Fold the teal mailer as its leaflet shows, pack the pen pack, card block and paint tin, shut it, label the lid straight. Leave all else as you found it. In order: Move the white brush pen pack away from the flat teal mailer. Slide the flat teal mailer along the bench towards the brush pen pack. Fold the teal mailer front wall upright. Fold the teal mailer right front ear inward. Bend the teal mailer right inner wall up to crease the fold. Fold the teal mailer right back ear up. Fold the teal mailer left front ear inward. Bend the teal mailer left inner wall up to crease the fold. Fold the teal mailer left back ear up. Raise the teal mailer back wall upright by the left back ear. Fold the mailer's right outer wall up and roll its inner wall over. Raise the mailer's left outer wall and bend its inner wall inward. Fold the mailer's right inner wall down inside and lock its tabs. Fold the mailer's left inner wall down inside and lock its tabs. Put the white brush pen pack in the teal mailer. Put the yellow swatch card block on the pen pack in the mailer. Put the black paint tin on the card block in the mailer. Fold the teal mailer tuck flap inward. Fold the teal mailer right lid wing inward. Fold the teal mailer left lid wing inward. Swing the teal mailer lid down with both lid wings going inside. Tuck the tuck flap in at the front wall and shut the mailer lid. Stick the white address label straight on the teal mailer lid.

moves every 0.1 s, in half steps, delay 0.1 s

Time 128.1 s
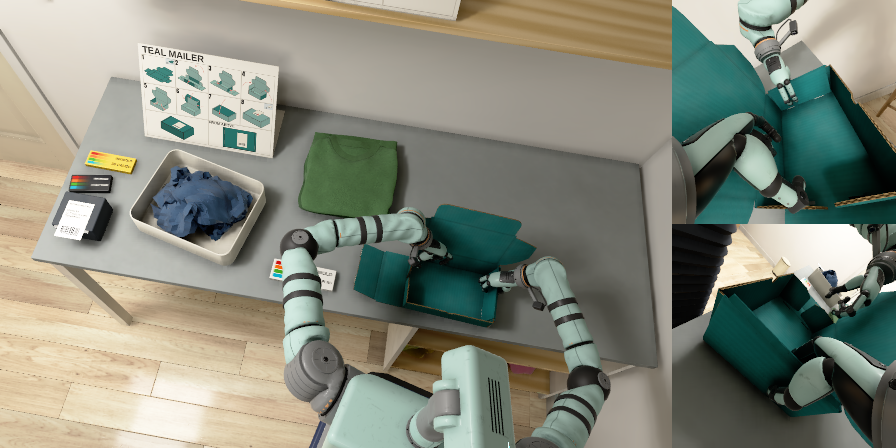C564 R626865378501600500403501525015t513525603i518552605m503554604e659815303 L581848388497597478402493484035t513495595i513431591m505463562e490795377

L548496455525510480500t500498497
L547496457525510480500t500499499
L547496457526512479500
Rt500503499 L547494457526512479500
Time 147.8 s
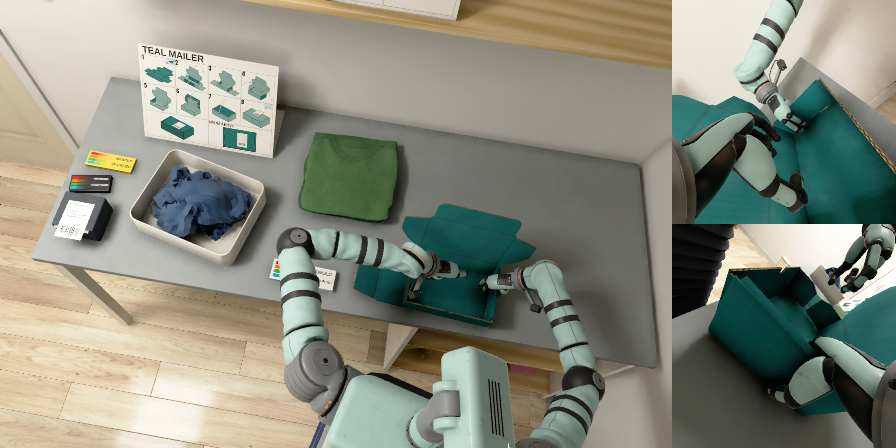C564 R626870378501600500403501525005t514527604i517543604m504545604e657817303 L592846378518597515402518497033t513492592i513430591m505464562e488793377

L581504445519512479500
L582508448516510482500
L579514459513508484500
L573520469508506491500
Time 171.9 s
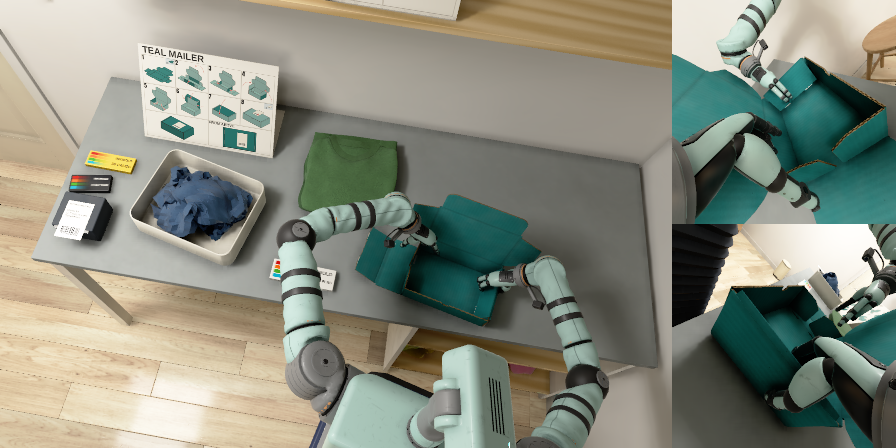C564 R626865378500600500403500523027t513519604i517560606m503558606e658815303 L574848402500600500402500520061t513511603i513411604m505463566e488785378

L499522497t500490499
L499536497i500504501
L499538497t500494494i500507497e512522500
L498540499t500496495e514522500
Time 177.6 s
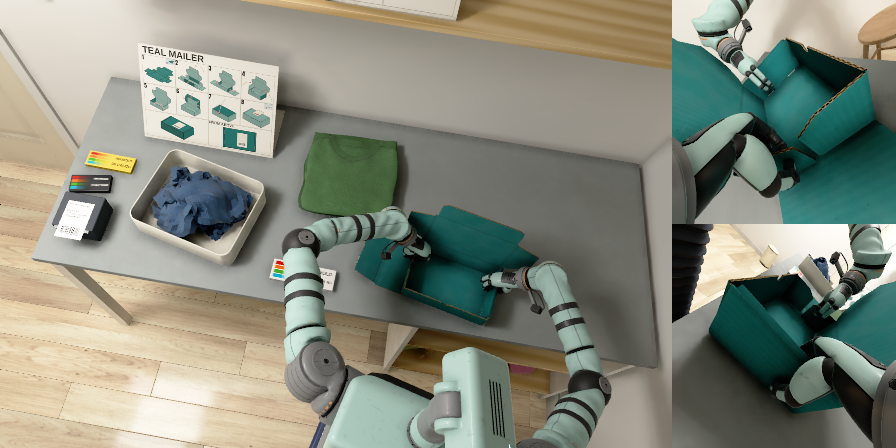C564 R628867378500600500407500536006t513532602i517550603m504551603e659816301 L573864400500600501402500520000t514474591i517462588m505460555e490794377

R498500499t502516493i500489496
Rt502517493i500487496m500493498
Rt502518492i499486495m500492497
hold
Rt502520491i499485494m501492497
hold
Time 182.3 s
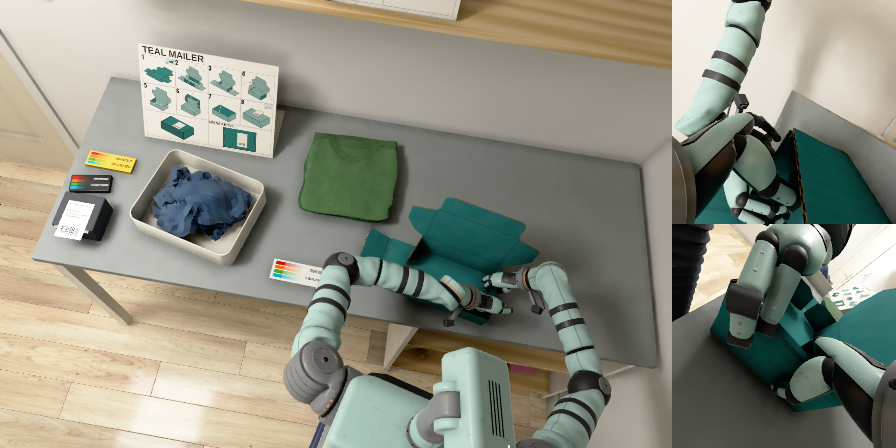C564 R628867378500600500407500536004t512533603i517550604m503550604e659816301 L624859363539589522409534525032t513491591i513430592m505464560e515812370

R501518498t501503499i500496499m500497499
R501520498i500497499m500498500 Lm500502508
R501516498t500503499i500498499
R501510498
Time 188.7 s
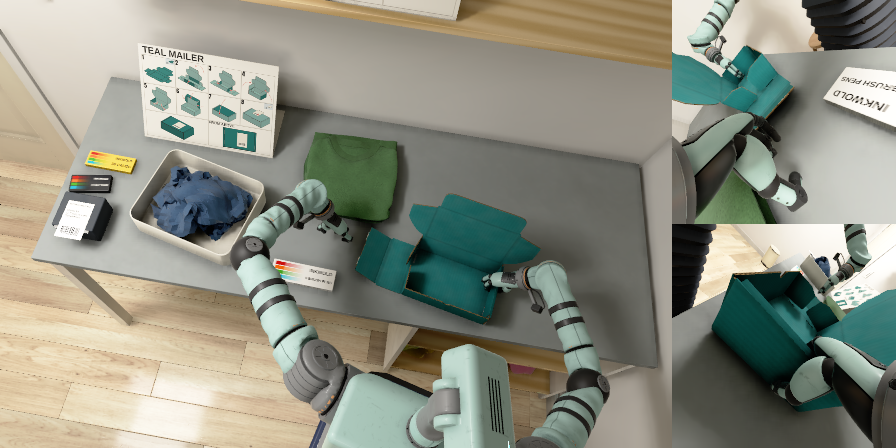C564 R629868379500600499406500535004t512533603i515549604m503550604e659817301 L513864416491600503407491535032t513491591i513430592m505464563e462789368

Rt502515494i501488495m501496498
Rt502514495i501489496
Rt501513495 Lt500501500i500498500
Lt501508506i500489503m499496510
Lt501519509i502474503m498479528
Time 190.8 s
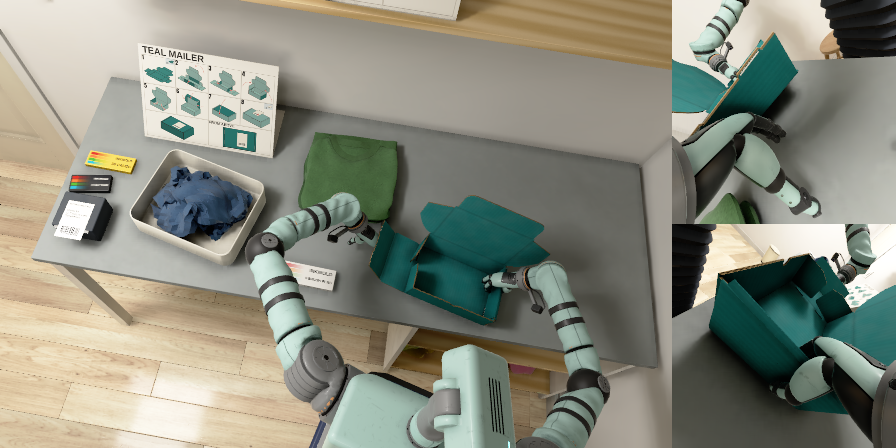C564 R629868378500600499406500535005t513531603i518548604m504549603e659817301 L540863406498600500407498536081t513514602i518419605m503417605e470791372

R499496497501500498500t501516494i499490496m500496499 L563426472t500495501i500501500m500501500
L561432473t500491503i500506501m500503500
Rt501514495i499491497 L559444479t500484504i499512501m500506500
L558460485501500498500t500476503i499517500m500508499
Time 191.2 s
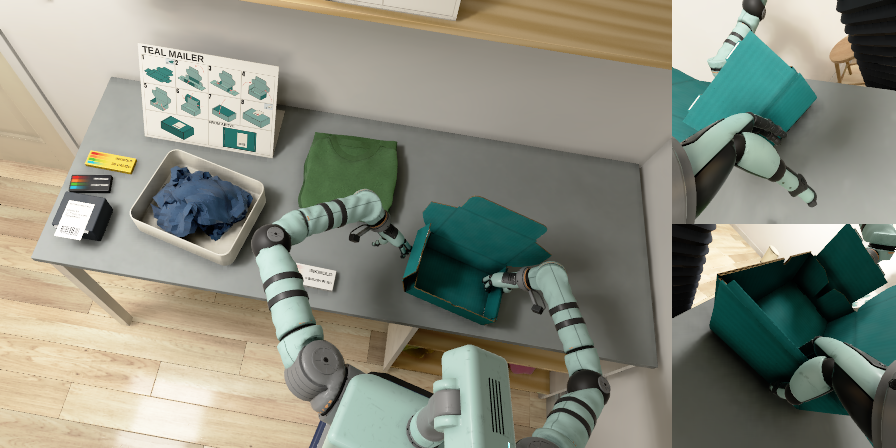C564 R629868378499600500406499535005t513531604i518548605m504549604e659817301 L554849401500600500407500536070t513504605i518422606m503422606e474784374

Rt501513495 L553480489501500496500i500511500m500504500
Ri500493497m500497499 L546500492497500491500t500508498i501489499m500491500e532512509
Rt501512496m500498499 L539514495494500487500t500516497m500487500
Rt501513496i500496499 L534526496494500484500i500487499m500482499
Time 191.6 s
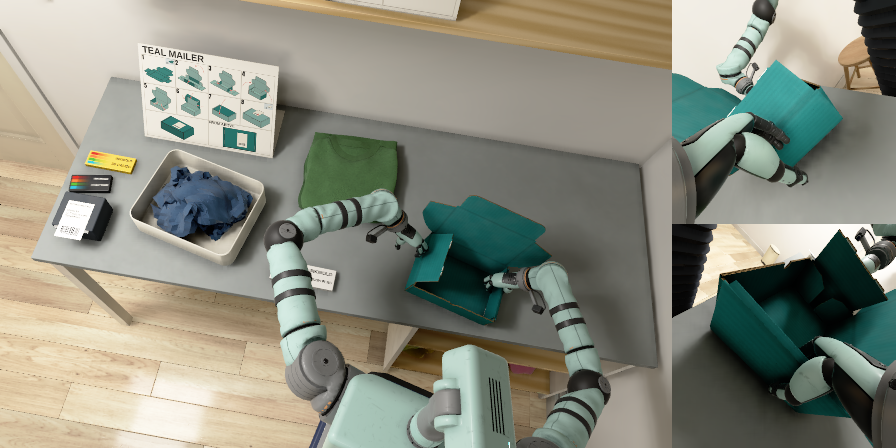C564 R630868378500600500406500535005t512529604i518546604m504547603e659817301 L565846399504600498407505535049t513492607i518427606m504433605e481784376

Ri500498499 L528532497494500484500m500478499
Rt502517495i499497499 L525532498494500487500i500491499m500475498
Rt502519494 L524526496497502491500i500488499m500472498
Rt502522494 Li500486498m500469497
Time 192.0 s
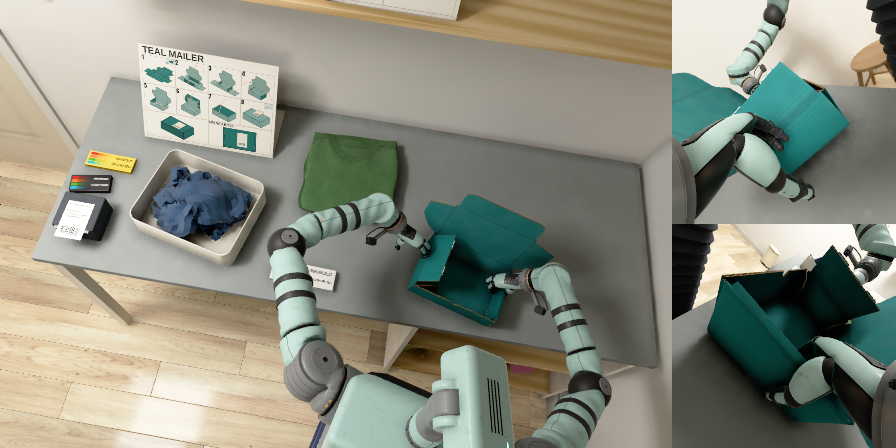C564 R631868378500600500406500535011t512521606i517544603m504546603e660817300 L569852401516599494408517534058t513502604i518428606m504435605e483792376

Rt502524493i500497499 Li500484497m500467496
Rt502526492i500496498 L518502488i500483496m500464495
Li500481496m500462493
Li500481496m500460492
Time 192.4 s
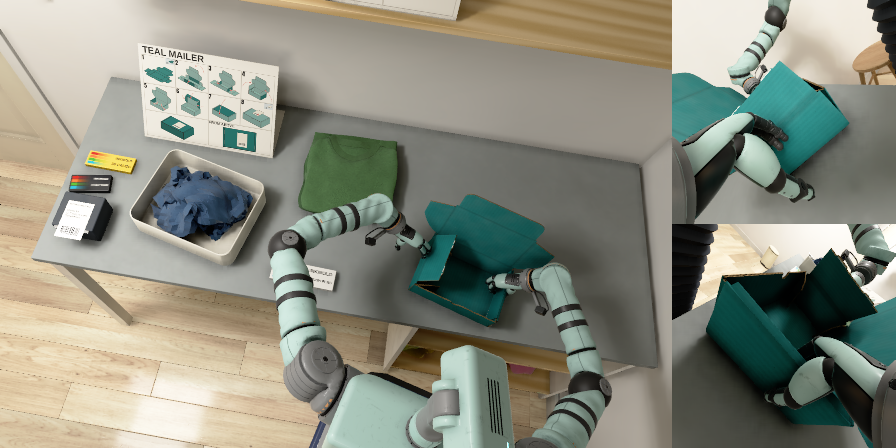C564 R631868378499600500406499535012t512520606i517543603m504546603e660817300 L569853401517598494408519534061t513502604i517426606m503432605e483794376

Rt502528491i500496498m500499500 Li501480496m500459491
Rt503529491i500496498 Li501480495m500459490
Rt503530490i500495498 L518502488
L511502490i501481494m500462489
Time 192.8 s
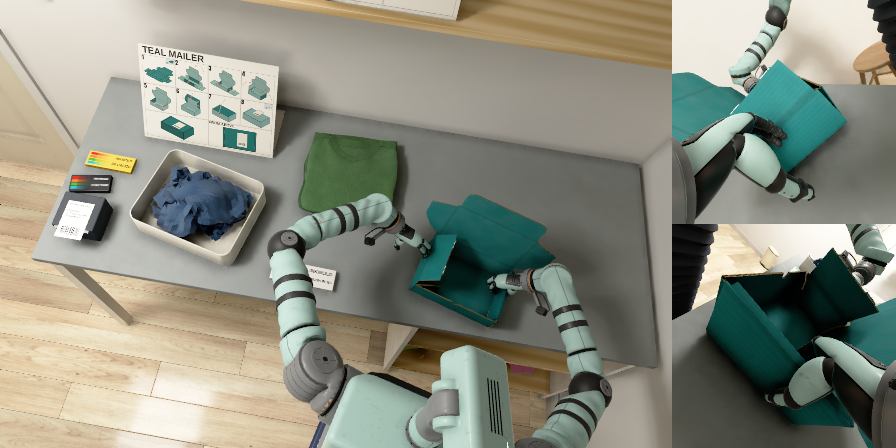C564 R631868378499600501406499535011t512520605i517541602m504546603e660817300 L568853401518598494408519534066t513502604i517422606m503426606e483794375

Ri500497499 L503502495
L497502498i501483495e504512498
Rt502528491 L490502501e501514496
Rt502526492i500499499 L485502505i502490497
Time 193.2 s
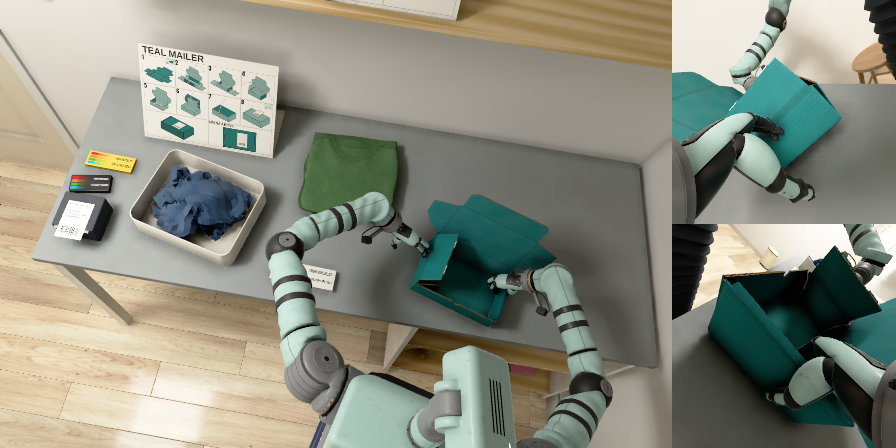C564 R631868378499600501406498535008t512522605i517540602m504545603e660817300 L566853402518598493408519534078t513502604i517412604m503412605e481796375

L482502505i502494497m500480492
Rt502523493i500499499 L482500505i501498499m500485495
Rt502520494m500501500 L485498505i501502500
Rt502517495 L490498501i499510503m499491497
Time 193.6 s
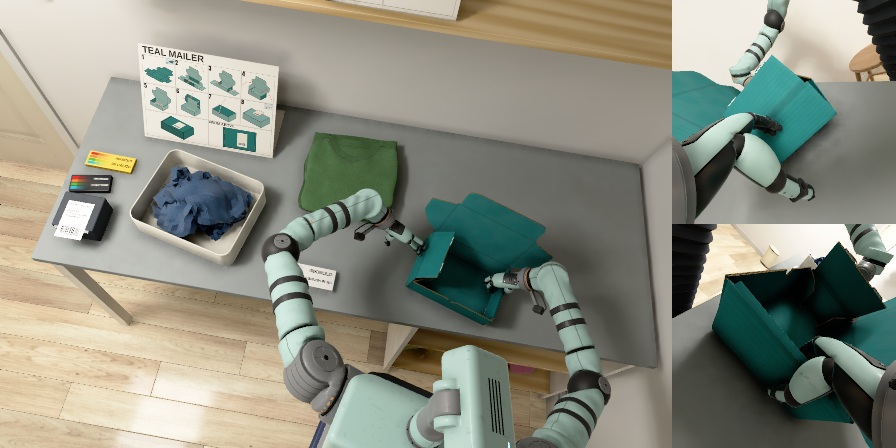C564 R629868378500600500406500535005t513526605i518544603m504546603e659817300 L561853405517598493408519535081t513502604i519406602m504403601e479796374

Rt501515495 Li499511503m499495498
Rm500501501 Li499509503m499499500
Rt501514496 Lm500502501
Lm500504502
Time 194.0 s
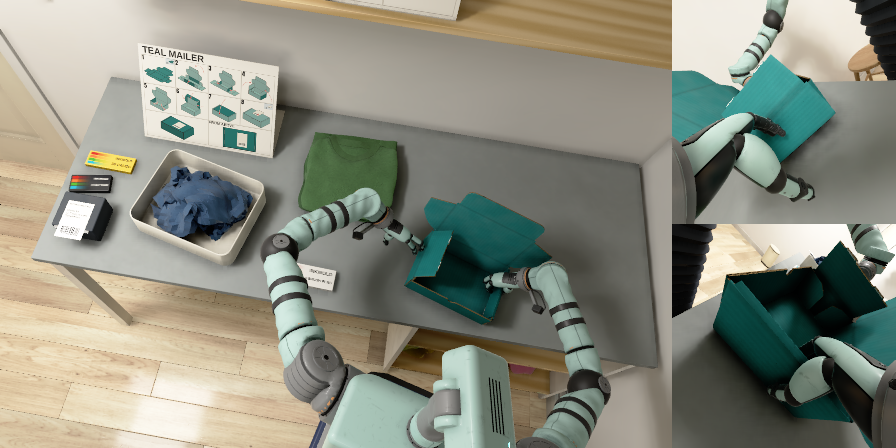C564 R629868378500600500406500535006t513527605i518544603m504547603e659817301 L560853405517598493408518535079t513502604i518418605m503404602e478796374

Lm500506502
Lm500509502
Lm500508502
Rt501511496 Lm500507501
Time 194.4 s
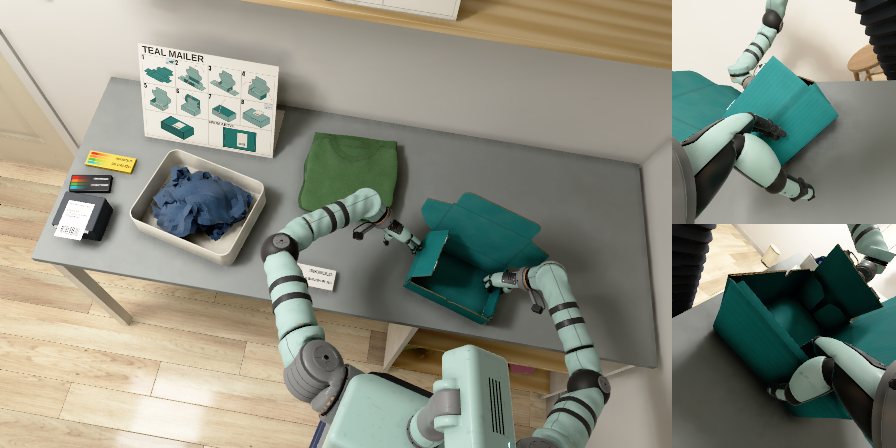C564 R629868378500600500406500535005t513528605i518545603m504547604e659817301 L561853405517598494408518535074t513502604i518419606m503414605e478796374

Rt501510497 Lm500505500
Lm500503500
hold
hold
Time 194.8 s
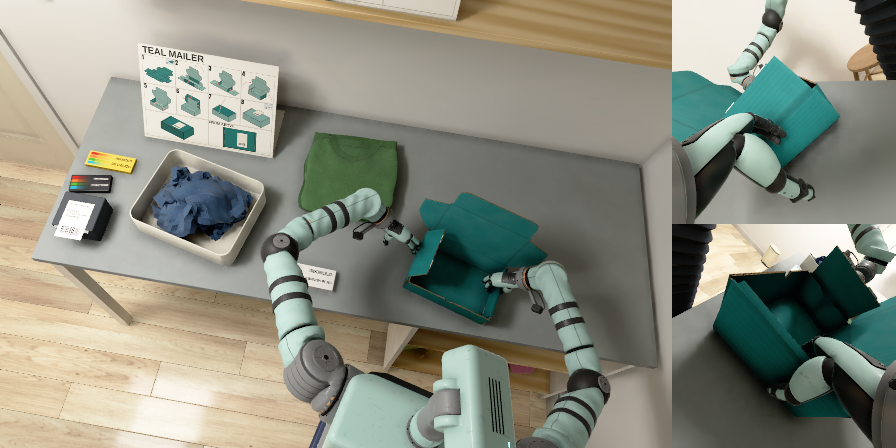C564 R629868379500600500406500535006t513528605i518545603m504547604e659816301 L560853405516598494408518535070t513502604i518419606m503421606e478796374

Rt501512497i499493498m500499500 Lm500499500
Rt501509498i499495499 Lm500498500
R505496496500508500500t500503499i500498499m500500499
R508496495500514500500t500499500i501500500m500501500 Lm500497499
R502496497i501502499m500502500
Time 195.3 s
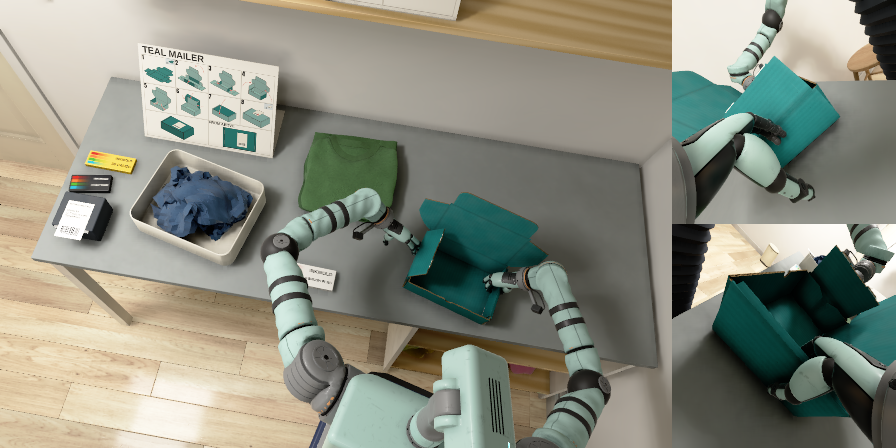C564 R629868378500600500407501538006t513527605i517545604m504547604e660817300 L560853405516598494408518535070t513502604i518419606m503421606e478796374

R496494499500502500500t500499500i500503500m500503501 Lm500497499
R492494502t500499499i500503500m500504500
R491494503t500496499i500506501m500506501
R491494503t501490499i500515501m500512501
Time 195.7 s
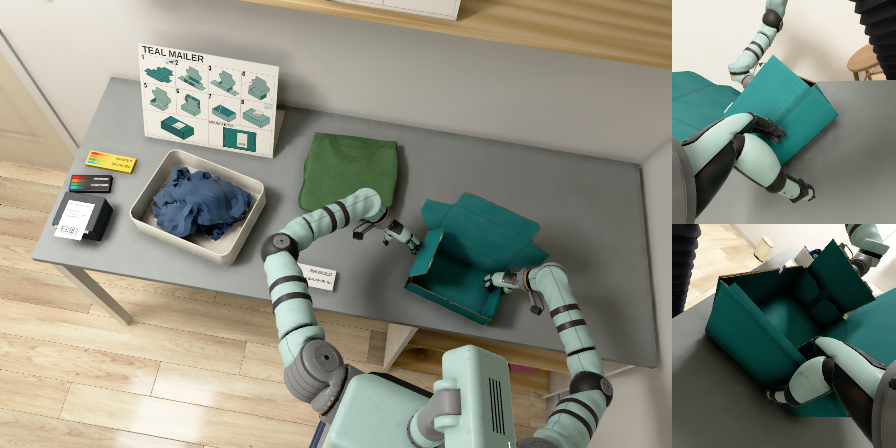C564 R629867379500600499409501541013t512523605i518549604m504550604e660817300 L560853405516598494408518535071t513502604i518419606m503419605e478796374

R490494501t501485498i500523500m500516501
R490494501t501480498i499528499m500518501 Lm500498500
R492496502t500479497i499516500m500515500
R492496502499500497500t500483498i500505501m500516499
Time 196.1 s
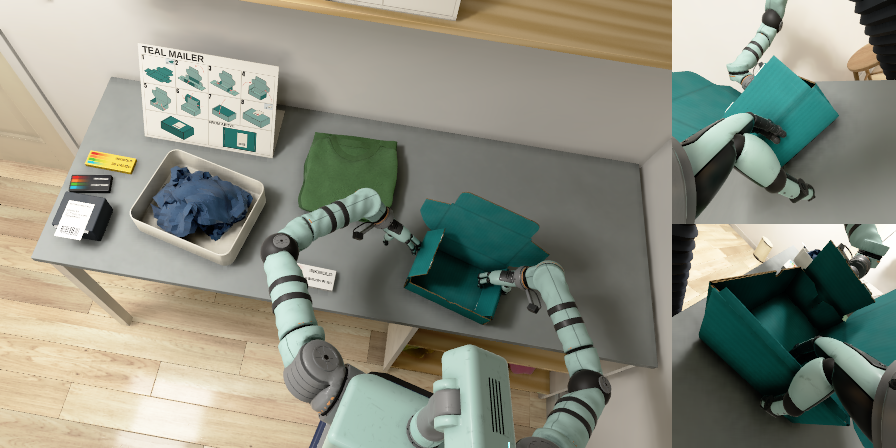C564 R627867380500600499409500541048t513508604i518572605m504566605e659816301 L560853405516598494408518535071t513502604i518419606m503419605e478796374

R489498502497502493500t501491499i500498501m500512499e496488514
R489500502497502491500t500493500i500492501m500496500
R491504503497500491500t499498500m500490500
R492508502497498491500t499502501i500495500 Lm500499500
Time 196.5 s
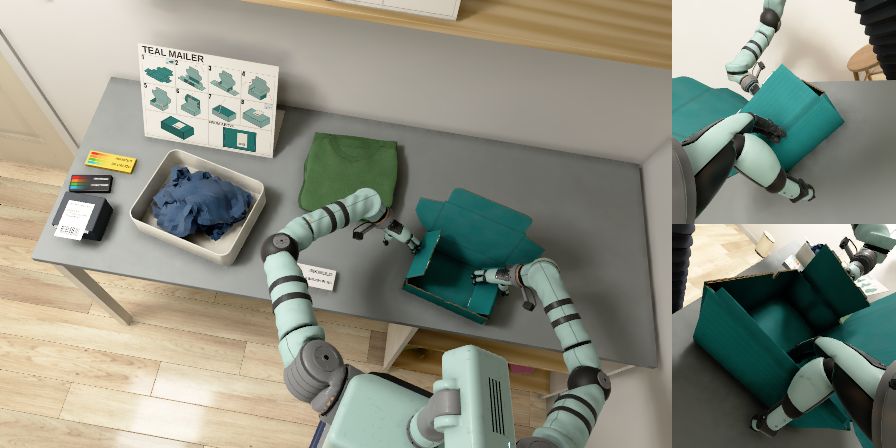C564 R625867380504600498409505542075t514491602i518576605m504580605e659815303 L560853405516598494408518535071t513502604i518419606m503418605e478796374

R493512500495500492500i500498500
R494516498m500497500
R496520499499500497500t499500500i500497500m500497500 Li500499499
R496520499t500499500
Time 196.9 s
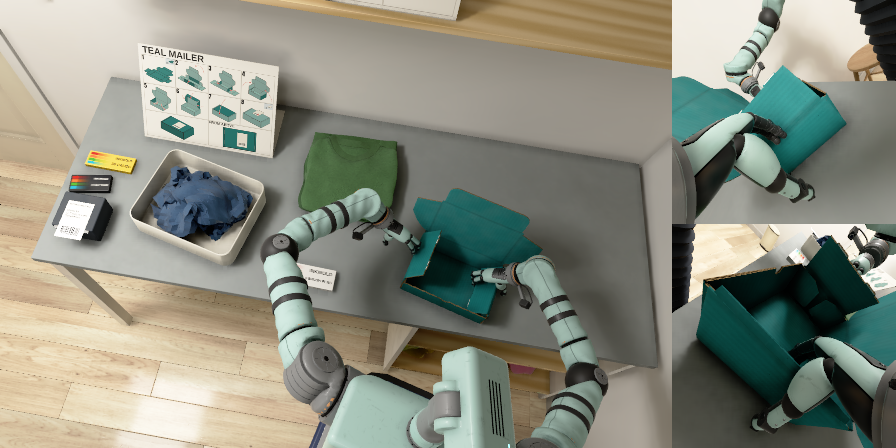C564 R624868381509600496410510542068t513492603i518573605m504573605e657814305 L560853404517598494408518535070t513502604i518420606m503420605e478796374

Li500498499
R496520499
Lm501496500
R496516499 Li500497500
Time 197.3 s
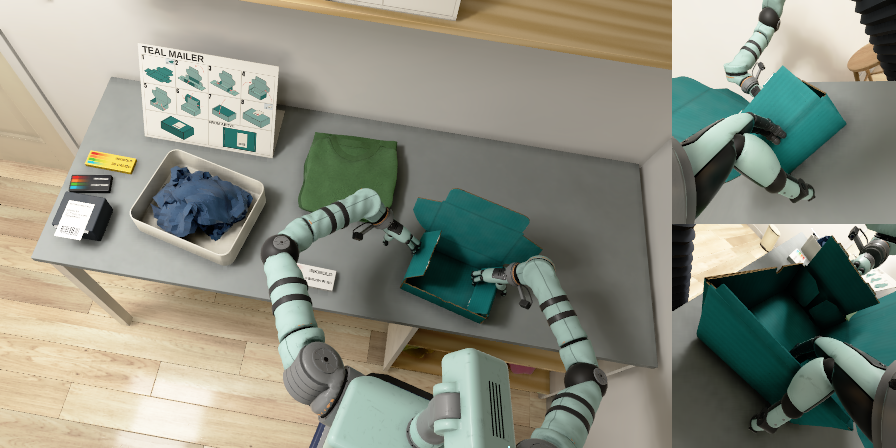C564 R625868381509600496409510541069t514491603i518572605m504573605e657814305 L560853404517598494408518535070t513502604i518420605m503420605e478796374

R494500501501500503500 Lm501496501
R493482503505498508500
R496472502505498510500 Lm500496500
R499470497505500510500t499502500m500496499
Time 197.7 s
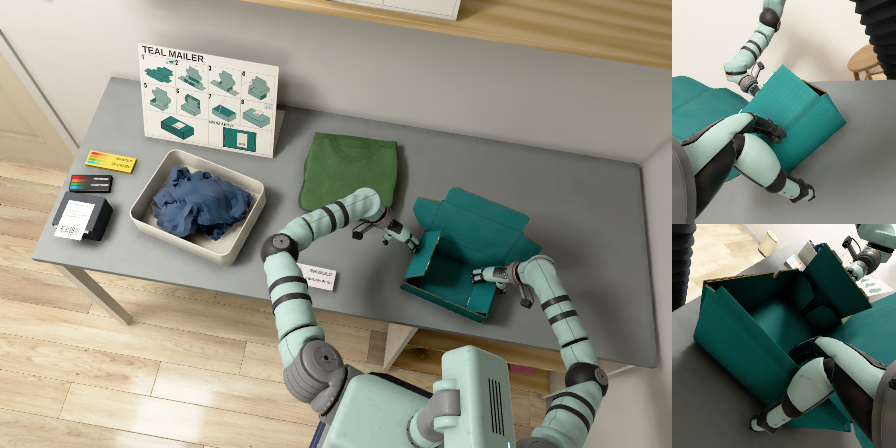C564 R624866382504600498409505540069t514491603i518573605m504573605e658814305 L560853405517598494408518535071t513502604i518419605m504419606e478796374

R504482493t499503500i500496500
R507496493t499504501i500495500m500495499 Li500501500
R509504494 Lm500498500
R509510494t500504501i499493500m500494499
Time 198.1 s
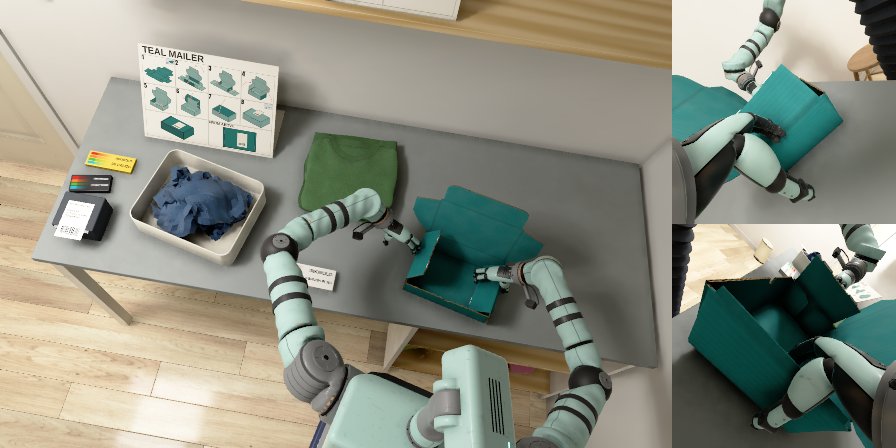C564 R625864381500600500409501540066t513494603i518572605m503573605e659814303 L560853405517598494408518535072t513502604i518418605m504417605e478796374

R509514494 Lm500499500
R509514494t501504501i500492500m500493499 Lm500500499
R509514494t501504501i500492500
R509514494t500505501i500491500m500493499 Lm500501500
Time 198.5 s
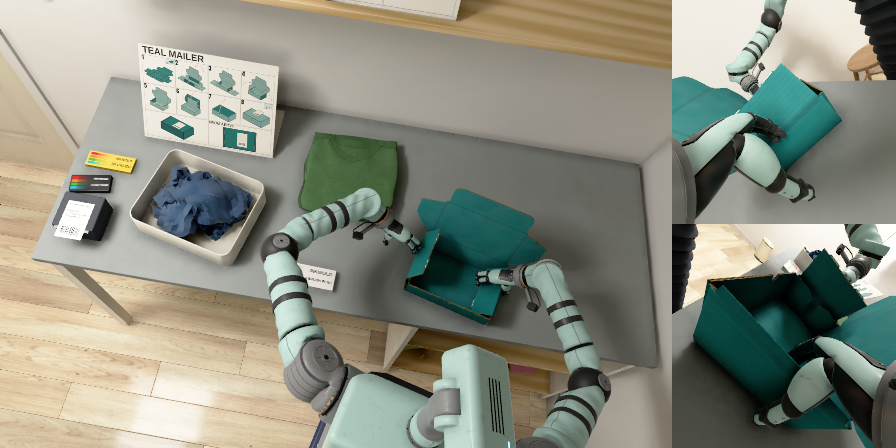C564 R627867380500600499409500540062t513496604i518571605m503572605e659815302 L560853405516598494408518535072t513502604i518419605m504418605e478796374

R510516492t500506501
R510520492t500506501i500490500m500493499
R508520495
R505518496t499505501i500489499m500493499
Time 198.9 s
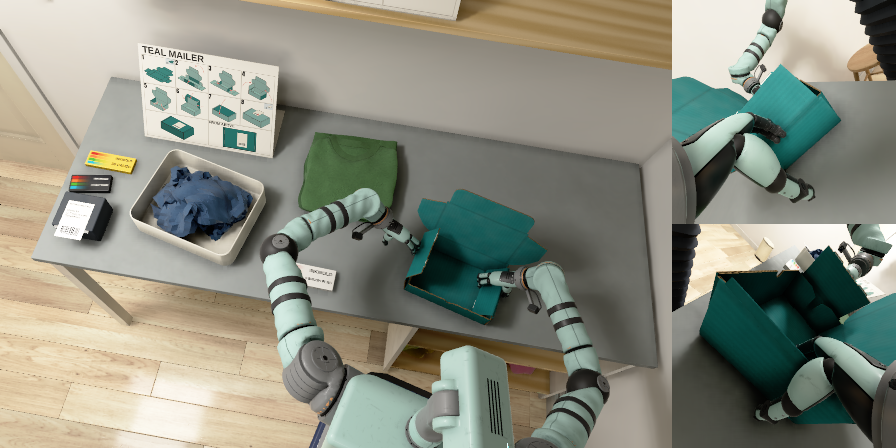C564 R628869380500600500409500540056t514501605i518570606m503569605e659816301 L560853405517598494408518535071t513502604i518419605m503419605e478796374

Rt499506500i499488498
Rt499509500i499490499m500495499
hold
Rt500507500i500489499
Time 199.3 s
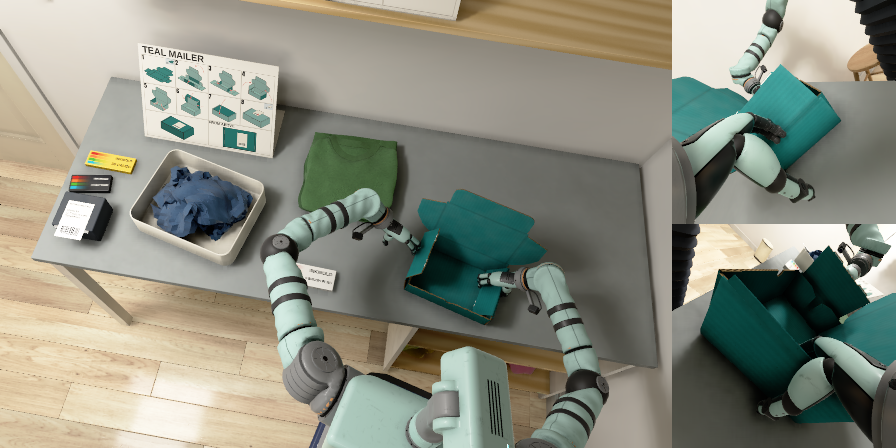C564 R628869379499600500409499540049t513507605i517569605m503568605e659817301 L560853405517598494408518535071t513502604i518419605m503419605e478796374

Rt500506500i500488499m501495499 Lm500501500
hold
Rt500506500i500486499m500493499
hold
hold
Ri499485498 Lm500499500
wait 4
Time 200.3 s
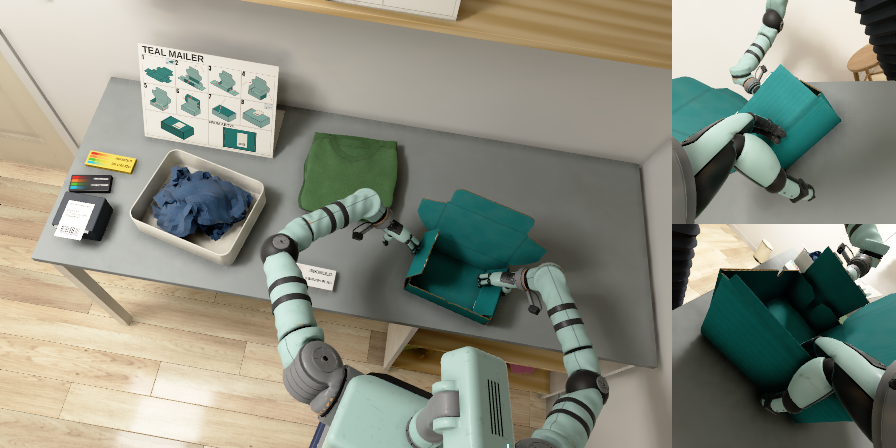C564 R628869379499600500408499540041t514513605i517568605m503567605e659817301 L560853405517598494408518535071t513502604i518419605m503420605e478796374

Lm500499500
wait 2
L507482500503506509500
L516466501507512519500
L527462496510508521500m500499500
L535464490510502518500
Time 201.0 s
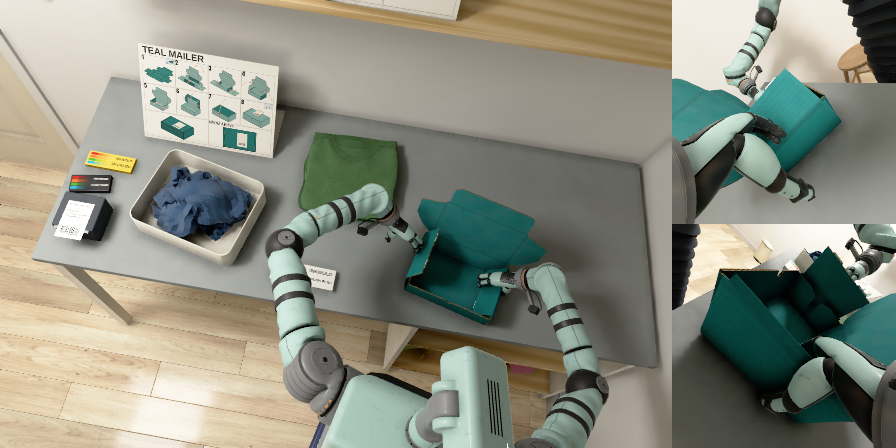C564 R628869380499600500408499540041t514513605i517568605m503567605e659817301 L562849405508600497409508540071t513502604i518419605m503419605e481793375

L539482487503500507500
L541502488496500495500
L536518492494500487500
L528528497494500484500e520534499
